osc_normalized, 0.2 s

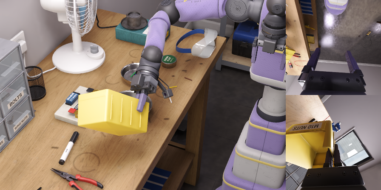R 455 -331 186, 90 16 -40, 7 87 49, 3. L 277 -20 324, 0 0 -100, 0 100 0, 68. Camera 1372 116 1072, -70 -33 -64, -42 91 -1

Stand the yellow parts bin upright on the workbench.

[0.013, 0.005, -0.022, -0.113, 0.177, 0.070, 1.00, 0.000, 0.000, 0.000, 0.000, 0.000, 0.000, -1.00]
